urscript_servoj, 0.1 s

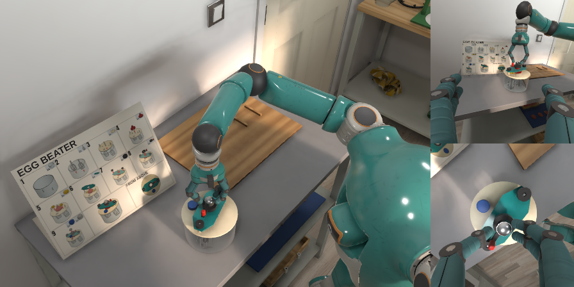R joints 108 59 -71 97 -78 96 58, 491 -144 170, 0 0 -100, -100 -8 0, 30, tips 0 -24 145, 12 23 146, -12 23 146. L joints 24 41 18 117 -69 66 -135, 453 196 199, 36 -93 -7, -93 -37 0, 126, tips 0 75 145, 12 -74 147, -12 -74 147. Torso joints 449. Base. Camera 574 609 1170, -9 -69 -72, -99 14 0
servoj([1.8814, 1.0287, -1.2384, 1.6940, -1.3544, 1.6679, 1.0154]) # right
rq_move(195) # right
set_thumb([0.000, -0.024, 0.145]) # right
set_index([0.012, 0.023, 0.146]) # right
set_middle([-0.012, 0.023, 0.146]) # right
servoj([0.4234, 0.7135, 0.3075, 2.0383, -1.2092, 1.1549, -2.3588]) # left
rq_move(0) # left
set_thumb([0.000, 0.075, 0.145]) # left
set_index([0.012, -0.074, 0.147]) # left
set_middle([-0.012, -0.074, 0.147]) # left
set_torso([0.449])
set_base([0.000, 0.000, 0.0000])

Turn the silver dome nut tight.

servoj([1.8571, 1.0191, -1.2002, 1.6968, -1.3720, 1.6919, 0.5458]) # right
rq_move(194) # right
set_index([0.012, 0.023, 0.147]) # right
set_base([0.000, 0.000, -0.0001])
